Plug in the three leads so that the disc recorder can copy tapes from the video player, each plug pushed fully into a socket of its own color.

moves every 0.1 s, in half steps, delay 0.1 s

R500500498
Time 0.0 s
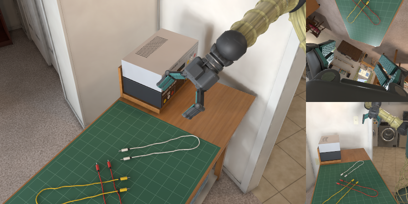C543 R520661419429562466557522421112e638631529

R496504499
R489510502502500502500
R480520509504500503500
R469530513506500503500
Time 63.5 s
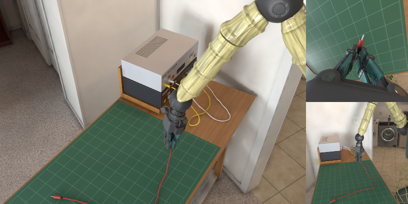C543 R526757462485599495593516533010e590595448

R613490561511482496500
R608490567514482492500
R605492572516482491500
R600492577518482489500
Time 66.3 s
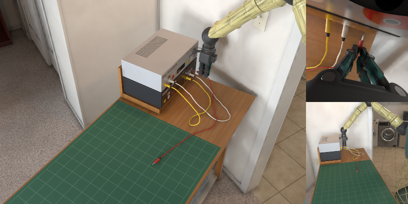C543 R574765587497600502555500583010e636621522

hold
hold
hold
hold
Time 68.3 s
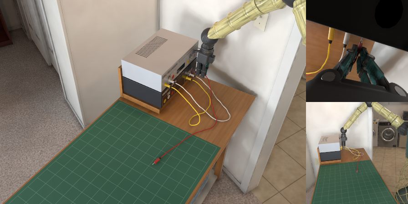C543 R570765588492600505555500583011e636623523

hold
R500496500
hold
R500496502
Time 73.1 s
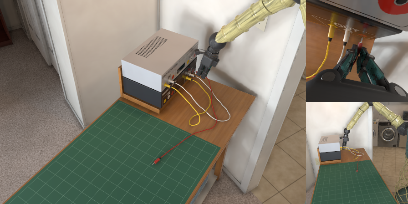C543 R572766587479597514556500583011e642620523

R498498498
R496498497
R496496499
R494496501
R493498503
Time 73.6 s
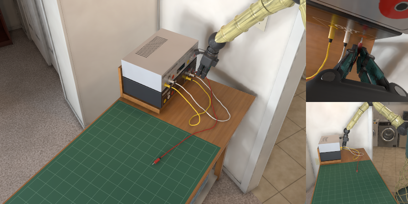C543 R571766587479597514556500583011e642620523

R493500503
R493498503500498498500
R493494503499498496500
R491492504497500495500
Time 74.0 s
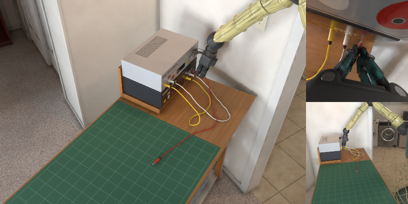C543 R570766588481597513555500584011e640621523

R489492506497500495500
R489492506
R489494506
R486494508502500500500
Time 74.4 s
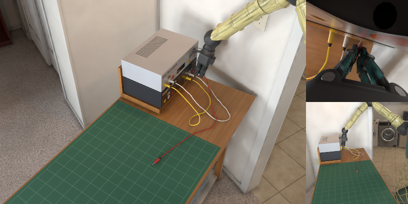C543 R569765589484598511555500584011e639622524

R484494509
R482494509
hold
R491496504
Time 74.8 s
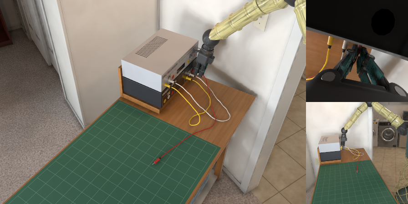C543 R567765590485598510555500584011e637623524

R498498500500500500500
R498496500502500502500
R498496500502500502500
hold
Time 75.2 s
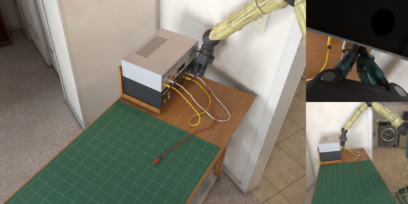C543 R567765590484598511555500583011e637622523

hold
R498496500
R500498498500500500500
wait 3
R500498498500500500512
hold
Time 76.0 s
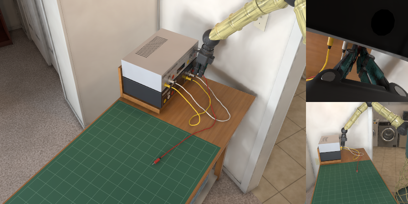C543 R567765590484598511555500583011e637622524

hold
hold
R500496498
R502490498502500500500
R504482499502500502500
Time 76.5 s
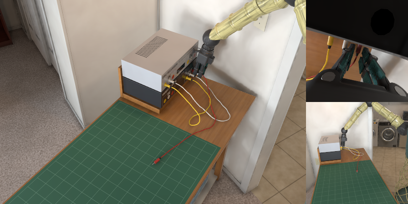C543 R568765590484598511555500583023e638622524

R509468494
R514454488
R517436483502500500500
R515422472
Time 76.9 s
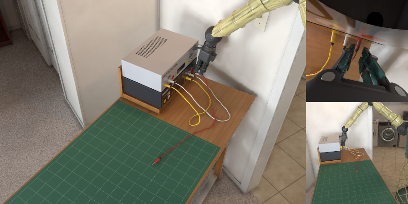C543 R570759589483598511555500583023e641618521

R505414450506496499500
R489416427513490498500
R472428409517484497500
R458440395521480496500
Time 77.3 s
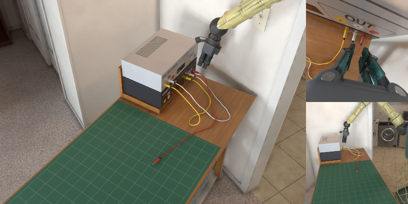C543 R570742580482597515552496585023e644602507

R451452389521474494500
R449462391520468491500
R448472395514466488500e463476438
R449480401510464488500
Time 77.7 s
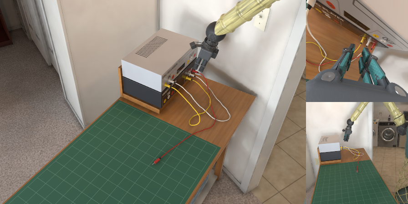C543 R560731557482594528534479592023e632587483

R452490410505464485500
R450494407503466482500
R445490392503464482500
R446492384501464484500
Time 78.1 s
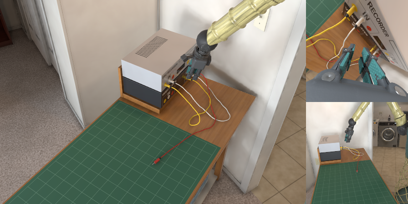C543 R549727535485594529505471596023e624583469

R449502389501464486500
R447514399498464487500
R447528399494464487500
R450534397494464487521
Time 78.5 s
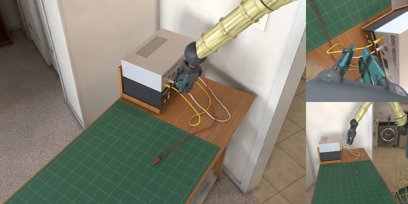C543 R535728508489596526472471592023e615583459

R452542398492462486500
R453550400486464487500e459536543
R456562407482466487500e458548563
R457568413480470488500e451560566
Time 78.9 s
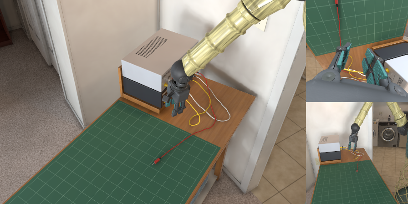C543 R525738485493598517445482582044e605591465

R459570415477476490500e447564557
R464568420479482492500e445562545
R471564436487488495500e446554529
R477562449490492498500e451546513
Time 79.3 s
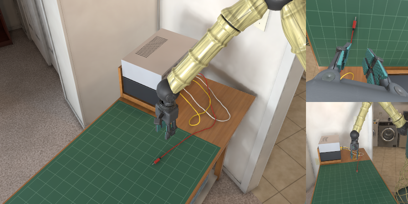C543 R516753467499600503431497572044e592604473

R482552466
R490540478496500501500
R496526489
R498516498
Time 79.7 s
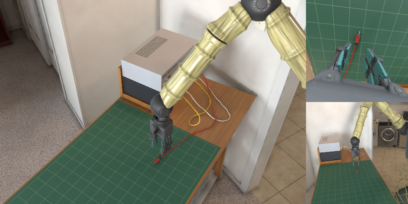C543 R513764460500600499429500570044e585610472

hold
R500500500
hold
hold
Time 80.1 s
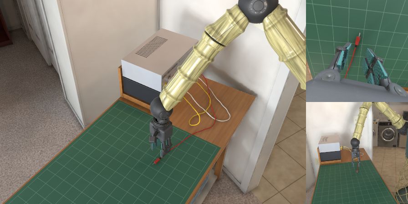C543 R513765460499600499429500571044e584610472

hold
hold
R498500500
hold
hold
R500500498
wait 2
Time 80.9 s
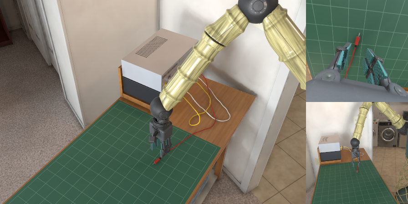C543 R513765460499600499429500571044e584611472

R501506496500500500484
R501516492
R500528490
R502536490
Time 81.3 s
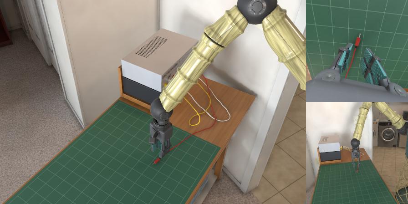C543 R513768459499600499429500571028e582612471

R501538494
R500534498
R500526498
R500514498
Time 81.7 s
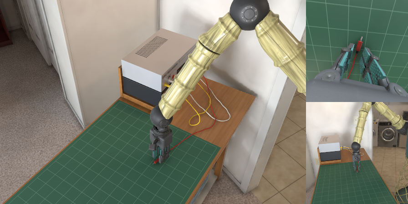C543 R513775458499600499429500571028e578616470

R500506500
R502504500
R502504500500500500490
R500504500500500500490
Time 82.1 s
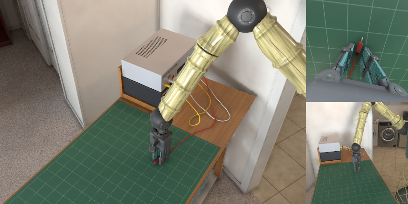C543 R513777458499600499429500571028e576617470

R500504500500500500490
R500504500500500500481
hold
hold
